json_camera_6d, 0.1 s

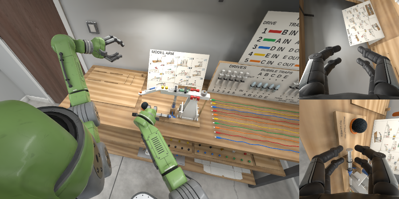R 14 92 817, 14 -1 99, 15 -99 -3, 28, tips 18 -22 147, 18 22 147, -18 22 146, -18 -22 146. L -163 -266 711, 72 -19 67, -28 80 52, 41, tips 18 29 146, 18 -28 146, -18 -29 146, -18 29 147. Base. Head 29 49. Camera 759, 0 -66 -75
{"right": {"position": [0.014, 0.092, 0.817], "rotation": [-0.979, -0.151, 0.137, 0.149, -0.989, -0.026], "gripper": 0.028, "thumb": [0.018, -0.022, 0.147], "index": [0.018, 0.022, 0.147], "middle": [-0.018, 0.022, 0.146], "ring": [-0.018, -0.022, 0.146]}, "left": {"position": [-0.163, -0.266, 0.711], "rotation": [0.637, 0.566, -0.523, -0.284, 0.803, 0.524], "gripper": 0.041, "thumb": [0.018, 0.029, 0.146], "index": [0.018, -0.028, 0.146], "middle": [-0.018, -0.029, 0.146], "ring": [-0.018, 0.029, 0.147]}, "base": [0.000, 0.000, 0.000], "head": [0.501, 0.848]}

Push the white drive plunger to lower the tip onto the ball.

{"right": {"position": [0.015, 0.092, 0.816], "rotation": [-0.979, -0.151, 0.137, 0.149, -0.989, -0.026], "gripper": 0.028, "thumb": [0.018, -0.022, 0.147], "index": [0.018, 0.022, 0.147], "middle": [-0.018, 0.022, 0.147], "ring": [-0.018, -0.022, 0.147]}, "left": {"position": [-0.161, -0.266, 0.710], "rotation": [0.637, 0.567, -0.523, -0.284, 0.803, 0.524], "gripper": 0.041, "thumb": [0.018, 0.029, 0.146], "index": [0.018, -0.028, 0.146], "middle": [-0.018, -0.028, 0.146], "ring": [-0.018, 0.028, 0.146]}, "base": [0.000, 0.000, 0.000], "head": [0.503, 0.848]}
